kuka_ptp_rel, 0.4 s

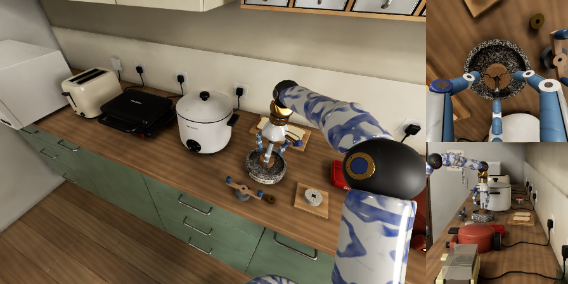R joints -8 39 31 70 -20 76 -86, 554 239 104, 0 0 -100, -56 83 0, 68, tips 0 -42 146, 36 21 146, -36 21 146. Torso joints 499. Base. Camera 13 190 628, 64 35 -69, 48 -88 0

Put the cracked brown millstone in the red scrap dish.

PTP_REL {A1 0.14, A2 1.24, A3 -0.60, A4 3.42, A5 -0.68, A6 -4.47, A7 0.74}
GRIP(68.6)
